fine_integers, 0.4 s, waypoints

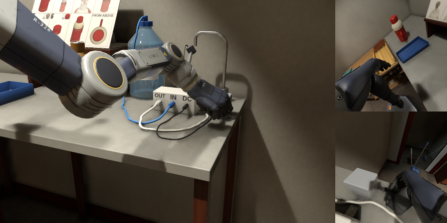R 539 -666 30, 42 -16 -89, -37 -93 -1, 1, tips 18 34 106, 18 56 108, 7 45 63, -10 42 56, -22 41 51. L 481 -64 313, 2 -3 -100, -35 -93 3, 96, tips 15 12 123, 21 -106 124, 4 -106 125, -13 -107 122, -28 -104 102. Camera -266 -561 331, 94 5 -34, 5 -100 0
53933,-66603,2973,29233,-5665,7019,127,1758,3417,10616,1848,5612,10818,677,4476,6283,-987,4216,5602,-2186,4139,5119,48075,-6384,31315,30601,-5605,346,9600,1501,1202,12307,2112,-10569,12423,396,-10622,12529,-1257,-10690,12155,-2816,-10438,10222

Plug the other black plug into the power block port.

54949,-66939,2622,29240,-5488,7022,0,1827,4101,10235,1956,4863,10422,678,4453,6293,-1067,4358,5547,-2172,4200,5058,48110,-6366,31303,30603,-5601,336,9600,1501,1203,12307,2112,-10569,12423,396,-10622,12529,-1256,-10690,12155,-2816,-10438,10222
